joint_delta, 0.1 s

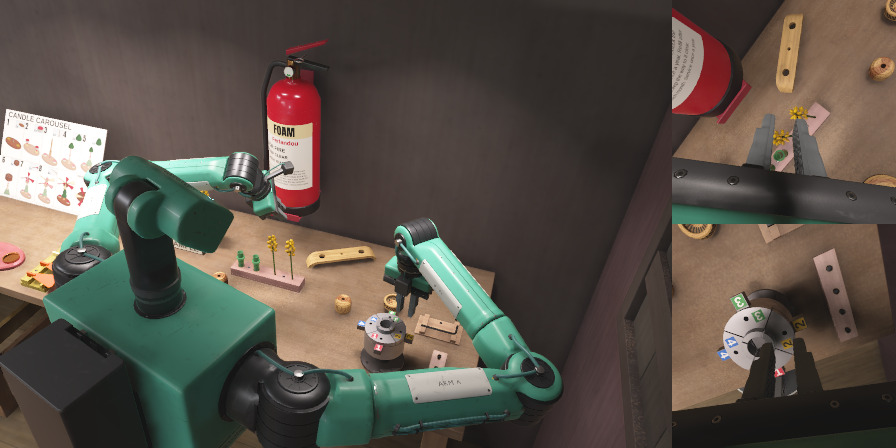R joints 79 46 -73 110 -94 101 62, 548 -208 183, 0 0 -100, 1 -100 0, 19. L joints 84 50 -71 123 -117 89 19, 590 194 269, 57 -7 -82, -64 -65 -40, 19. Torso joints 659. Base. Camera -334 -578 1085, 68 44 -58, 56 -83 3

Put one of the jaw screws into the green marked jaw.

R480524498464477481565500 B500500500
